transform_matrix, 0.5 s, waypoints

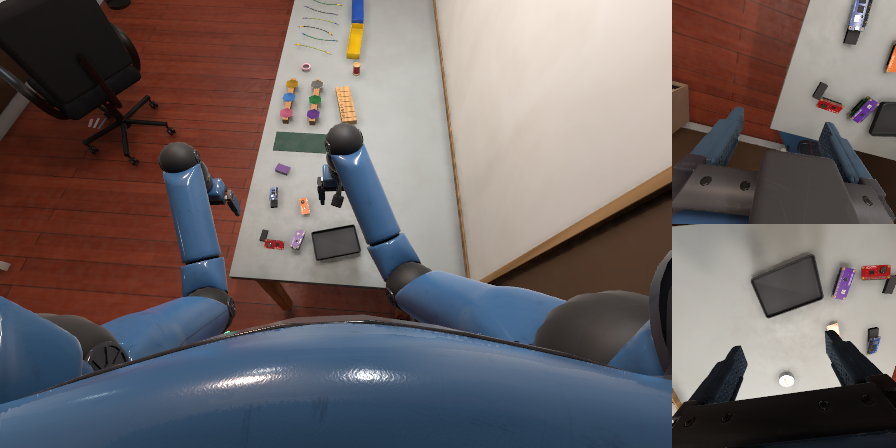R 504 -35 997, 0 0 -100, 0 100 0, 94. L 493 309 968, 0 0 -100, 0 -100 0, 94. Camera 91 -2 1690, 43 -2 -90, -4 -100 0
right matrix: -1.000 0.000 0.002 0.504 0.000 1.000 0.001 -0.035 -0.002 0.001 -1.000 0.997; gripper: 0.094
left matrix: 1.000 0.000 0.001 0.493 0.000 -1.000 0.000 0.309 0.001 0.000 -1.000 0.968; gripper: 0.094

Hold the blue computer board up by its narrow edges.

right matrix: -1.000 0.000 0.001 0.503 0.000 1.000 0.000 -0.035 -0.001 0.000 -1.000 0.894
left matrix: 1.000 0.000 0.000 0.493 0.000 -1.000 0.000 0.308 0.000 0.000 -1.000 0.865
